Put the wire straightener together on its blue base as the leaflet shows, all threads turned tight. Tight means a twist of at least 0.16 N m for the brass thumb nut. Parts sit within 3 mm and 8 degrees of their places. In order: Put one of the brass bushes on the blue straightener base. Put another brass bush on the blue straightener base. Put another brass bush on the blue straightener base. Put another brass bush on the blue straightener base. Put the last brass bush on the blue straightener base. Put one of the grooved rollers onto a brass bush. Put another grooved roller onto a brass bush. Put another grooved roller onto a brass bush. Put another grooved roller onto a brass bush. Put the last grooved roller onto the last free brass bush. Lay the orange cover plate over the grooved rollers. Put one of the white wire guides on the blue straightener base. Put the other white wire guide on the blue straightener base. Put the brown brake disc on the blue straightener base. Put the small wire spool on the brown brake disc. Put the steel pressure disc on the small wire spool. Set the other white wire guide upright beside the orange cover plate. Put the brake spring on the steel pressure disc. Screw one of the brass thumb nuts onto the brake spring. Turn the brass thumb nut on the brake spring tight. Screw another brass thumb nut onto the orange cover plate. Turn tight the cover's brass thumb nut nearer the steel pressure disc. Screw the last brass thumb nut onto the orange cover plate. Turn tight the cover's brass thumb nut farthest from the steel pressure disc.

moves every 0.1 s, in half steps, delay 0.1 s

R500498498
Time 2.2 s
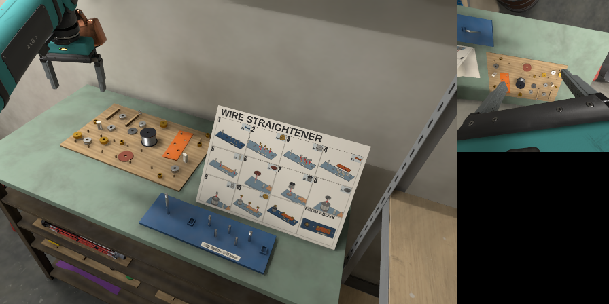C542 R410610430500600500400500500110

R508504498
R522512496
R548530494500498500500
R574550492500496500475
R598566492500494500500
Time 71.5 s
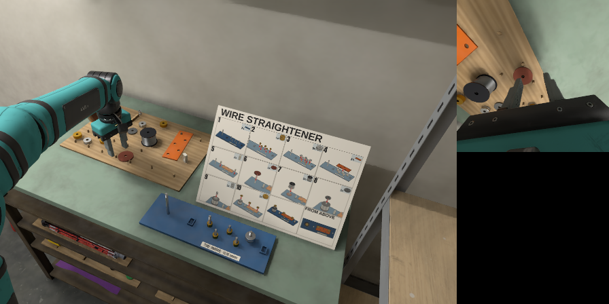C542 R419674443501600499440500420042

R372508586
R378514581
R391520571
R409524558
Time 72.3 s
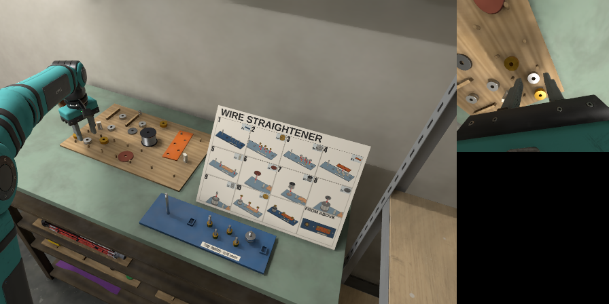C542 R388680464500600499440500420042

hold
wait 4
R502498499
R503498498
hold
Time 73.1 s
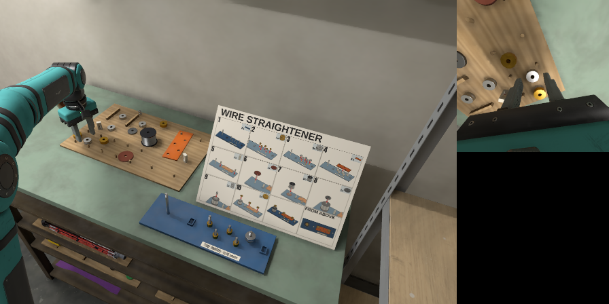C542 R386681465500600500440500420042

hold
hold
R502498499
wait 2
R502512499
R502526499
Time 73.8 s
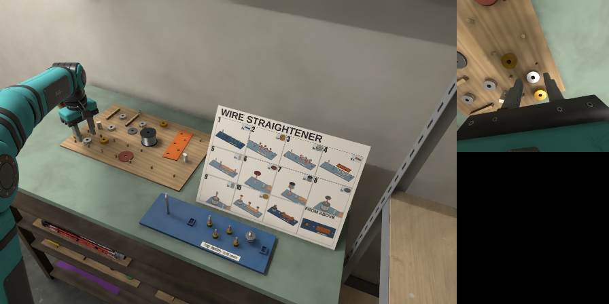C542 R387681465500600500440500420042

R502532499
R500528497
R500516497
R499508498
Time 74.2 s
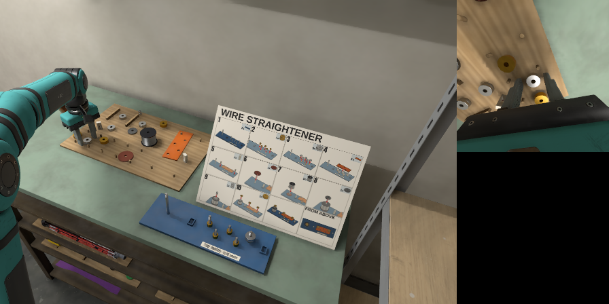C542 R387686465500600499440500420042

hold
hold
R502498499500500500476
hold
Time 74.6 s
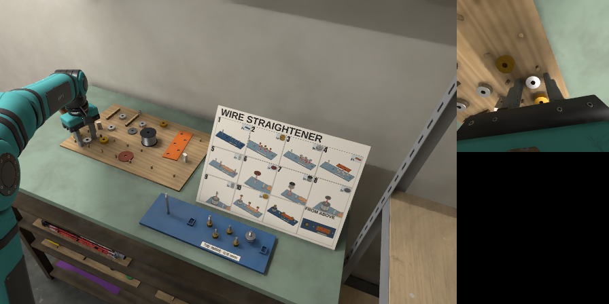C542 R387687465500600500440500420041

hold
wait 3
R504472495
R512446489
R536422471
